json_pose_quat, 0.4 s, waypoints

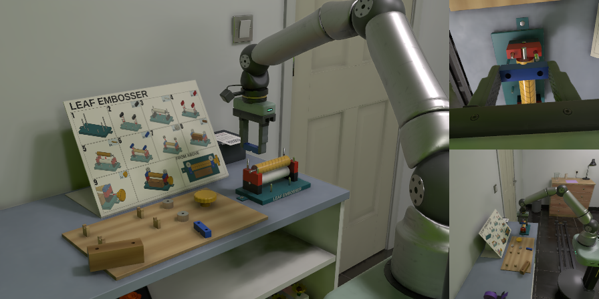R 634 -153 142, 0 0 -100, 100 -1 0, 57. Base. Camera -312 778 576, 71 -63 -32, -66 -75 0
{"arm": {"position": [0.634, -0.153, 0.142], "rotation": [0.001, 0.709, 0.705, 0.000], "gripper": 0.057}, "base": [0.000, 0.000, 0.000]}

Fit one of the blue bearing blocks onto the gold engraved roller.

{"arm": {"position": [0.635, -0.154, 0.124], "rotation": [0.002, 0.709, 0.705, 0.000], "gripper": 0.047}}
